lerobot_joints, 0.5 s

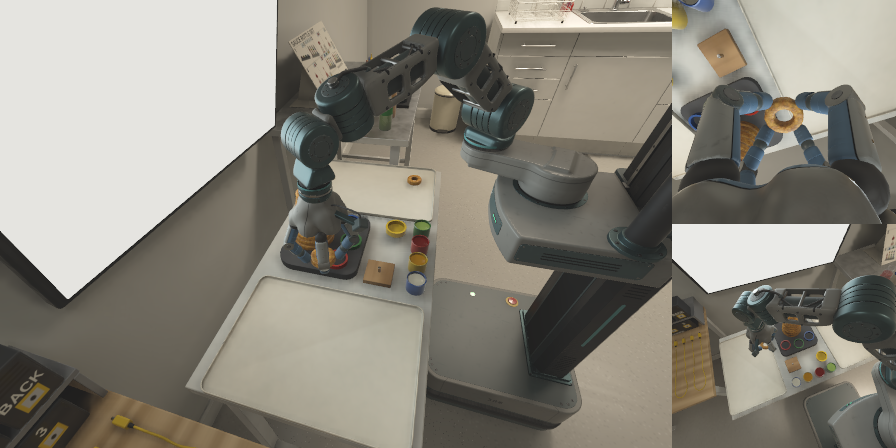R joints 19 -69 44 70 0 65 27, 530 317 150, 1 1 -100, 92 39 1, 49, tips 0 -34 157, 34 0 157, 0 34 157, -34 0 157. Torso joints 581. Base. Camera 350 716 632, 25 -69 -67, -96 -29 -6
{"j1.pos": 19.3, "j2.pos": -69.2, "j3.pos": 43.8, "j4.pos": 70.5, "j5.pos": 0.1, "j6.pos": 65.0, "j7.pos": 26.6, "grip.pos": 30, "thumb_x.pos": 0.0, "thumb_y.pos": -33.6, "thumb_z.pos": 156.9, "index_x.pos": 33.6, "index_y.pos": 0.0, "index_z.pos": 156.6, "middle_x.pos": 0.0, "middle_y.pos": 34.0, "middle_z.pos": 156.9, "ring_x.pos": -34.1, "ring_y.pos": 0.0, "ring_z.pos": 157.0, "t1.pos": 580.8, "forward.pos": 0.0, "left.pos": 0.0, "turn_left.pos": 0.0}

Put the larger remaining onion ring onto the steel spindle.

{"j1.pos": 21.7, "j2.pos": -63.0, "j3.pos": 36.6, "j4.pos": 62.4, "j5.pos": 1.2, "j6.pos": 80.8, "j7.pos": 9.0, "grip.pos": 21, "thumb_x.pos": 0.0, "thumb_y.pos": -27.1, "thumb_z.pos": 154.9, "index_x.pos": 23.5, "index_y.pos": 0.0, "index_z.pos": 152.9, "middle_x.pos": 0.0, "middle_y.pos": 23.1, "middle_z.pos": 153.1, "ring_x.pos": -23.0, "ring_y.pos": 0.0, "ring_z.pos": 153.1, "t1.pos": 581.2, "forward.pos": 0.1, "left.pos": 0.0, "turn_left.pos": 0.0}
